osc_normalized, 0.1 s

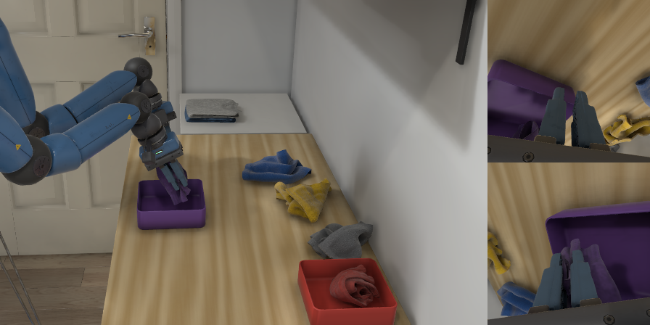R 510 218 892, 44 4 -90, -90 -2 -45, 12. L 482 398 902, 34 -16 -93, 87 44 24, 13. Base. Camera 501 -1135 1590, 11 90 -43, 99 -11 3

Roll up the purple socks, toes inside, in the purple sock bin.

[-0.006, 0.003, -0.014, -0.011, 0.006, -0.015, 0.83, -0.001, 0.003, -0.009, 0.021, 0.005, -0.011, 0.72, 0.000, 0.000, 0.000]
